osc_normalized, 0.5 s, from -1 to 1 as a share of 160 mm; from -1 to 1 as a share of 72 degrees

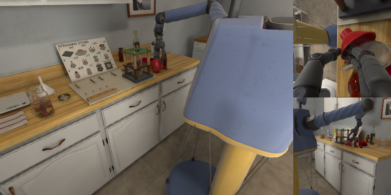R 568 -358 1007, -31 38 -87, 87 -26 -43, 0, tips 0 -12 176, 15 9 178, -15 12 178. Base. Camera -36 776 1426, 48 -71 -52, -84 -54 -2

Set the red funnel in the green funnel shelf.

[-0.123, 0.133, 0.074, 0.004, -0.008, 0.014, 1.00, 0.000, 0.000, 0.000, 0.000, 0.000, 0.000, 0.000, 0.000, 0.000, 0.000, 0.000, 0.000]
